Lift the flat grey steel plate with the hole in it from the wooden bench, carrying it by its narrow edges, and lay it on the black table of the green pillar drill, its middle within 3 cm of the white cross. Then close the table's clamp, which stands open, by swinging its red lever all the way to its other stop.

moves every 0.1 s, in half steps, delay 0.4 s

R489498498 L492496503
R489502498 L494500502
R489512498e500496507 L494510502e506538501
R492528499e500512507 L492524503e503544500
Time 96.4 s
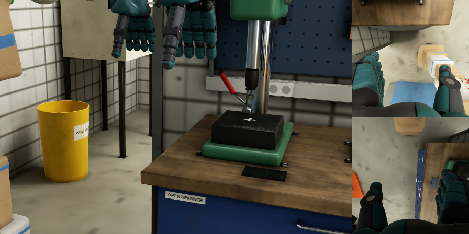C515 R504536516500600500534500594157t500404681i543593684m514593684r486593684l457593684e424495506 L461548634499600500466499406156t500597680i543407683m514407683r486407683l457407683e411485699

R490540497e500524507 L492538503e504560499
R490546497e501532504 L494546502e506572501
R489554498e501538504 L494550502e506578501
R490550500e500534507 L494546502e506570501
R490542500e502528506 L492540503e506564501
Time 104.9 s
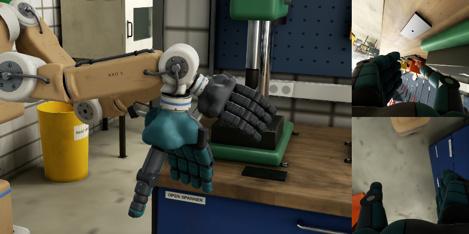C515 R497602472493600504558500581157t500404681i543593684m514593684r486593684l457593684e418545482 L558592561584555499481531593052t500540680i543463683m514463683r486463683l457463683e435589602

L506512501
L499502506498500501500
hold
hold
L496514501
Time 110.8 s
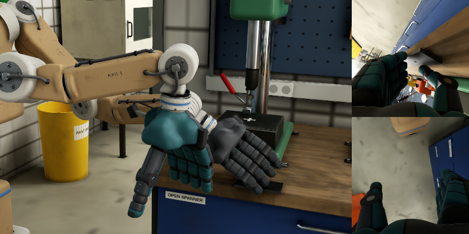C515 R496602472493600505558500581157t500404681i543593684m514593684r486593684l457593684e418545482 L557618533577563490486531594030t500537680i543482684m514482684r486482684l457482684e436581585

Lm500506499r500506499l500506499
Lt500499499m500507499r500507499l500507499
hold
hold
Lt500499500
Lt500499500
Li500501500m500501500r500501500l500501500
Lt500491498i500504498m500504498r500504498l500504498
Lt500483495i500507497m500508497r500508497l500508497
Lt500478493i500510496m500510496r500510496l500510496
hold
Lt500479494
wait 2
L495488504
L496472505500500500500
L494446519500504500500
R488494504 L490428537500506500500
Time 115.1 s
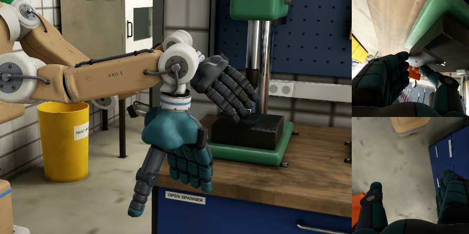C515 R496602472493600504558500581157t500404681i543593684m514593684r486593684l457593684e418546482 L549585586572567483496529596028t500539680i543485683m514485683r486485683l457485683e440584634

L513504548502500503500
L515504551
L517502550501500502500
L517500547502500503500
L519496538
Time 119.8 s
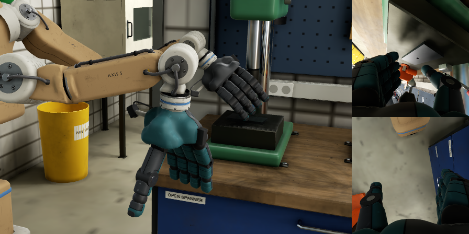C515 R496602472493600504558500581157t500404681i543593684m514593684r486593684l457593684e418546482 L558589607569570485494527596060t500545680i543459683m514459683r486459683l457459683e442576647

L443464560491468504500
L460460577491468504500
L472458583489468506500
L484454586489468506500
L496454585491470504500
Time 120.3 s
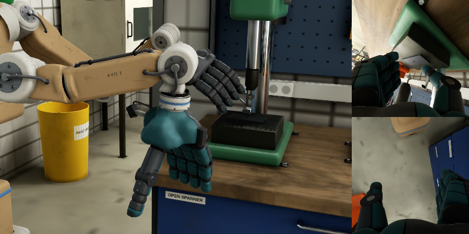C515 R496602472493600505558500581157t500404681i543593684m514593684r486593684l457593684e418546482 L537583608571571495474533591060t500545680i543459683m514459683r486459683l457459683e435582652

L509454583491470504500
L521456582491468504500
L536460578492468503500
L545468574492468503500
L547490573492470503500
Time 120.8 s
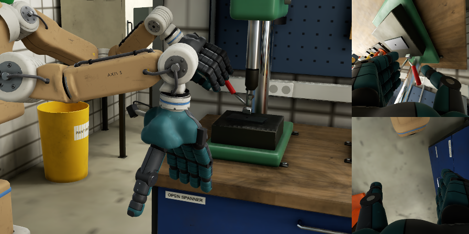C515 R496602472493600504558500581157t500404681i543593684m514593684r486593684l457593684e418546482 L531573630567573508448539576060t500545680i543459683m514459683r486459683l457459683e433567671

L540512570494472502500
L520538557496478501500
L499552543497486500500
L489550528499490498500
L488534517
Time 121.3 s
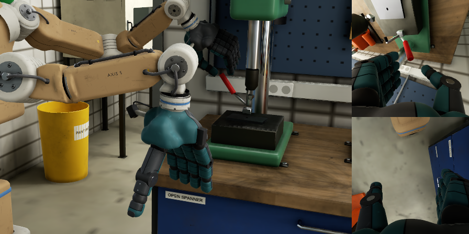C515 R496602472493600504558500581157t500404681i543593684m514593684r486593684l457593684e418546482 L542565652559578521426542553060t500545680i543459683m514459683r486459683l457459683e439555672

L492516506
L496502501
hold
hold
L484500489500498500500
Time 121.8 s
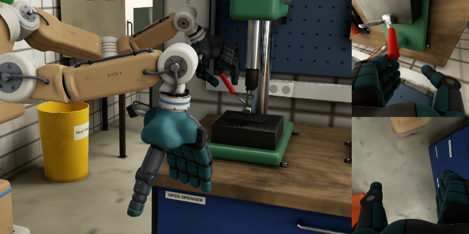C515 R496602472493600504558500581157t500404681i543593684m514593684r486593684l457593684e418546482 L544578664555579526419543541060t500545680i543459683m514459683r486459683l457459683e436558674

L473504480
L470500470
L471494464
L470500460
L464504452
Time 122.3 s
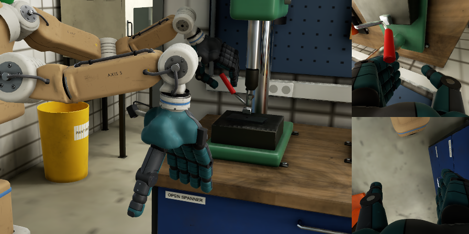C515 R496602472493600504558500581157t500404681i543593684m514593684r486593684l457593684e418546482 L543579663555579526419543540060t500545680i543459683m514459683r486459683l457459683e435559674

L461514451
R489496498 L462524456501506502500i500504500
L463532463i500505500
L469536465i500506500
L476538468
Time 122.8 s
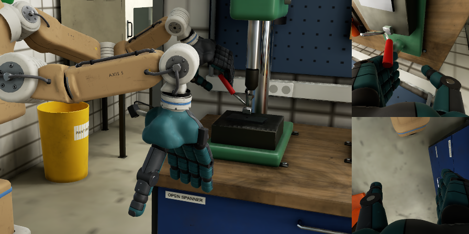C515 R496602473493600504558501581157t500404681i543593684m514593684r486593684l457593684e418546482 L537579655556578528419545537063t500545680i543456684m514456684r486456684l457456684e435563672

L482538469
L487538472505506504500i500504500
L491536474
L496528478
L498522481
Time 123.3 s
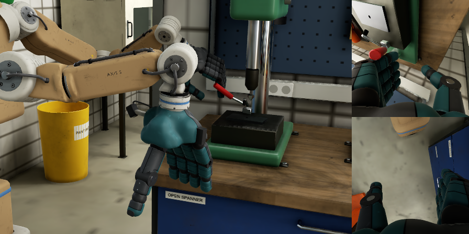C515 R496601473493600504558500581157t500404681i543593684m514593684r486593684l457593684e418545482 L530586647556578526419546537061t500545680i543458684m514458684r486458684l457458684e431571670

L501512484i500502500
hold
Li500501500
hold
L501500492t500502500i500498500m500496500r500496500l500496500
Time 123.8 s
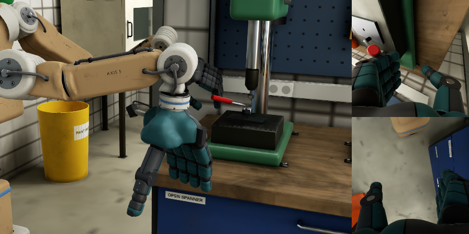C515 R496601472493600504558500581157t500404681i543593684m514593684r486593684l457593684e418545482 L528594642556579525419545538059t500545680i543460683m514460683r486460683l457460683e429578666

L500490500t500507500i500491500m500490500r500490500l500490500
L497472512t500513500i500484500m500485500r500485500l500485500
L485448526t500518500i500476499m500481500r500481500l500481500
L469432535t500516500m500485500r500485500l500485500
R488492504 L456426535i500490500
L450422527i500496500
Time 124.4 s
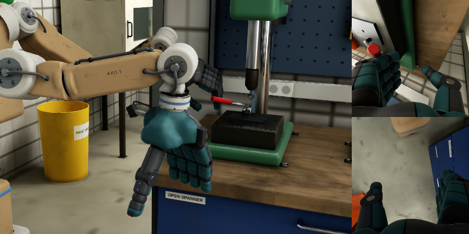C515 R496602472493600504558500581157t500404681i543593684m514593684r486593684l457593684e418544482 L528594642556579525419545539061t500546680i543459683m514459683r486459683l457459683e429577667

L448424521500500500500i500499500
L449426518
R492498499 L452428519
L454432519
L460442517
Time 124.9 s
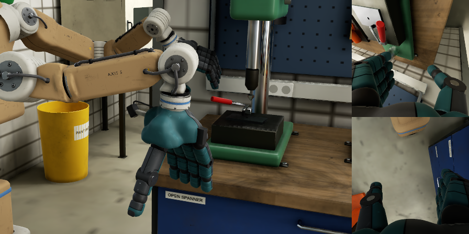C515 R496601472493600504558500581157t500404681i543593684m514593684r486593684l457593684e418545482 L520578649556578527420544540098t500563681i543439683m514439683r486439683l457439683e427560682

R491496502 L468456514
L482474509
hold
L495496504
hold
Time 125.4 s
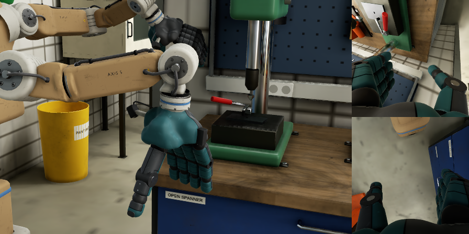C515 R496602472493600505558500581157t500404681i543593684m514593684r486593684l457593684e418545482 L508561654556578527419544540100t500564681i543439683m514439683r486439683l457439683e418529696

hold
hold
hold
hold
hold
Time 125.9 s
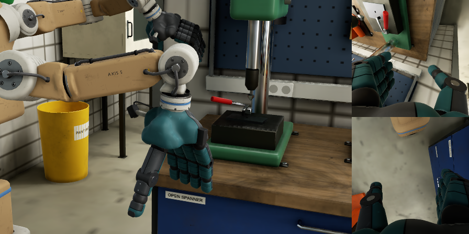C515 R496602472493600504558500581157t500404681i543593684m514593684r486593684l457593684e418545482 L507558655555579527419543540100t500564681i543439683m514439683r486439683l457439683e415521697

hold
hold
hold
hold
hold
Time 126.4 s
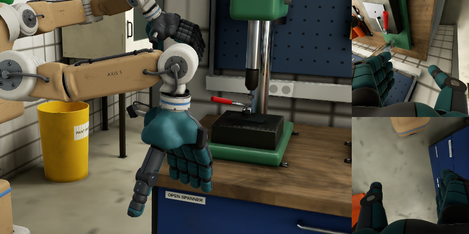C515 R496602472493600504558500581157t500404681i543593684m514593684r486593684l457593684e418545482 L506558655555579527419543540100t500564681i543439683m514439683r486439683l457439683e415521697

hold
hold
hold
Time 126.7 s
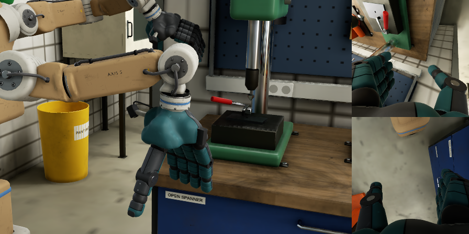C515 R496602472493600504558500581157t500404681i543593684m514593684r486593684l457593684e418545482 L507558655555579527419543540100t500564681i543439683m514439683r486439683l457439683e415521697

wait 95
L494496502
hold
hold
hold
hold
hold
hold
hold
R493496500
hold
hold
hold
hold
hold
hold
hold
hold
hold
hold
hold
hold
hold
hold
hold
hold
hold
hold
hold
hold
hold
hold
hold
hold
hold
hold
hold
hold
hold
hold
hold
hold
hold
done
